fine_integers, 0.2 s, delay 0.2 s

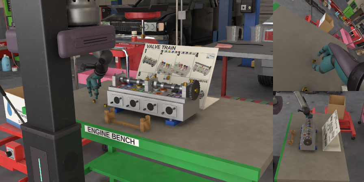R 411 299 39, 0 0 -100, 32 95 0, 23, tips 15 20 125, 15 73 125, 7 43 74, -10 40 66, -22 39 59. Base. Camera -735 -825 499, 77 57 -27, 59 -81 -3
41099,29861,3878,-5120,-30975,31,2262,1476,2040,12456,1503,7287,12542,654,4315,7408,-1001,4032,6576,-2157,3893,5943,0,0,0

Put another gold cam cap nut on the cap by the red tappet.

41287,29776,2771,-4738,-31024,55,1479,1476,2640,12356,1503,6787,12442,619,4282,7359,-1012,4021,6530,-2062,3912,5911,2,-7,0
